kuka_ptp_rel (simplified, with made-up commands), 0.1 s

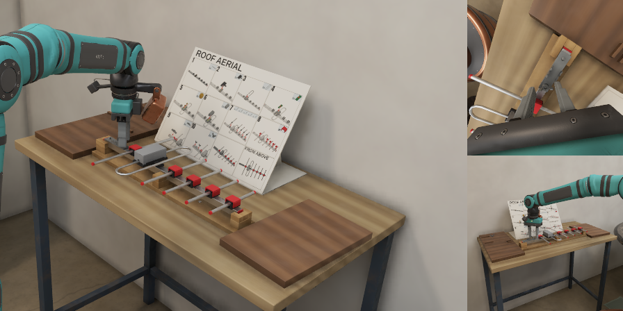R joints -63 7 99 0 74 74, 360 586 74, 0 0 -100, 18 98 0, 38. Camera 337 -895 731, 19 89 -42, 98 -18 8

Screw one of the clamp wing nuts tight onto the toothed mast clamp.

PTP_REL {A1 -0.07, A2 -0.02, A3 0.03, A4 -0.02, A5 0.01, A6 -11.21}
